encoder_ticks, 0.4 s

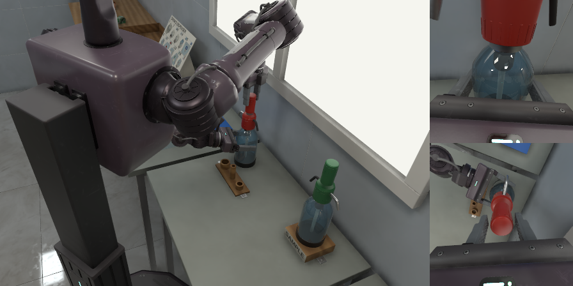R joints 113 10 -127 72 -65 31 -111, 584 -95 297, -1 0 -100, 99 -14 -1, 48. L joints 48 13 -109 59 35 -6 -111, 592 -101 104, 72 -66 -21, -68 -73 0, 87. Torso joints 861. Base. Camera -394 -595 927, 66 44 -61, 57 -82 2
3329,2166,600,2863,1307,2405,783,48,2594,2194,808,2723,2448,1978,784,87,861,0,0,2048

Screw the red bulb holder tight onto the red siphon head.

3329,2165,600,2863,1307,2404,785,24,2595,2195,808,2726,2448,1977,784,72,861,0,0,2048
